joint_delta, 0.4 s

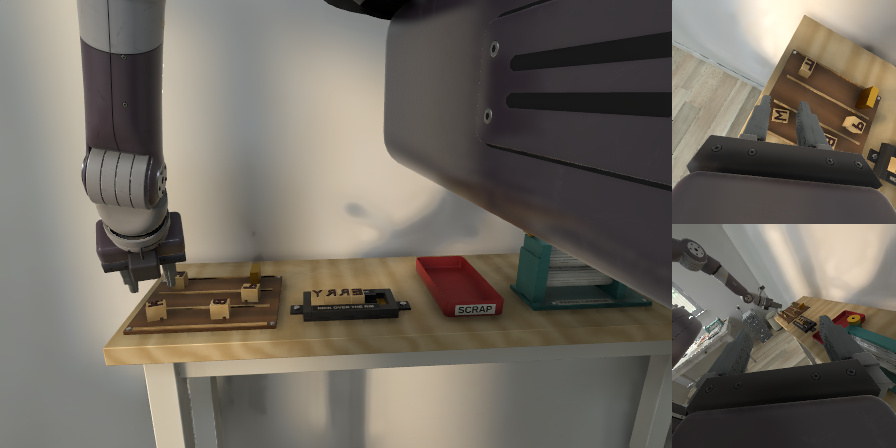R joints 56 23 84 76 -119 -85 -163, 289 -180 1045, 45 89 -7, 83 -45 -33, 94. L joints 40 45 64 54 138 26 17, 472 452 869, 62 14 -77, 23 -97 1, 38. Torso joints 843. Base. Camera -119 276 1119, 95 -14 -29, -15 -99 -1

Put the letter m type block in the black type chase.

L500533496475506503494500 B500500500
